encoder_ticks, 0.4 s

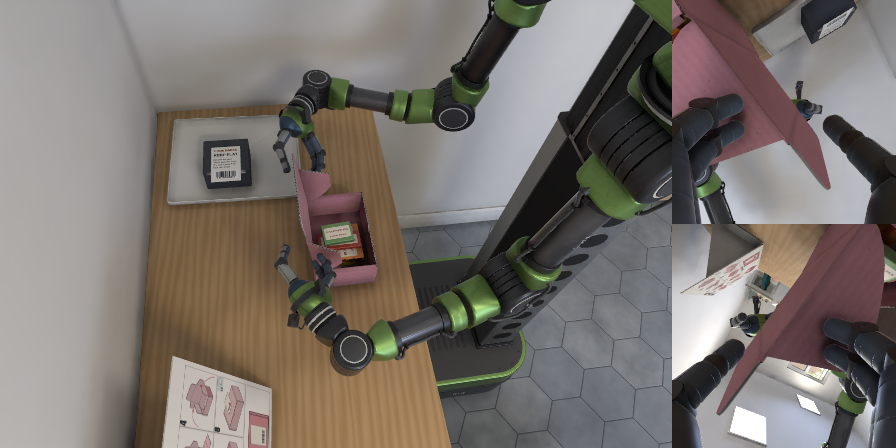R joints 18 3 90 96 -74 142, 528 -122 200, 3 95 -31, -82 -16 -55, 62, tips 0 -40 145, 12 39 146, -12 39 146. L joints 15 6 86 97 -72 140, 550 106 196, 3 -95 -31, 82 -15 56, 62, tips 0 40 145, 12 -39 147, -12 -39 147. Torso joints 721. Base. Camera 589 595 1123, -11 -52 -85, -99 14 4
2253,2084,3068,3145,1200,3667,62,0,-40,145,12,39,146,-12,39,146,2219,2112,3027,3152,1233,3645,62,0,40,145,12,-39,147,-12,-39,147,721,0,0,2048

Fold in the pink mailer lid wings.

2212,2078,3079,3140,1231,3669,61,0,-40,145,12,39,147,-12,38,147,2217,2111,3028,3153,1237,3645,62,0,40,145,12,-39,147,-12,-40,147,721,0,0,2048
